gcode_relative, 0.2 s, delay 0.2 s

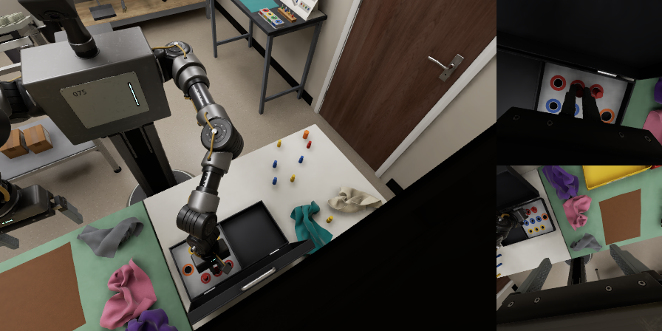R 547 -175 1303, 0 0 -100, 0 -100 0, 110. L 690 119 913, 26 2 -97, 7 -100 0, 13. Base. Camera 880 98 1835, -47 28 -84, 45 89 5

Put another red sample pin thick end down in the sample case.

T2 G91 G1 X0.0 Y0.0 Z0.0 A0.0 B0.0 C0.0 S9.8
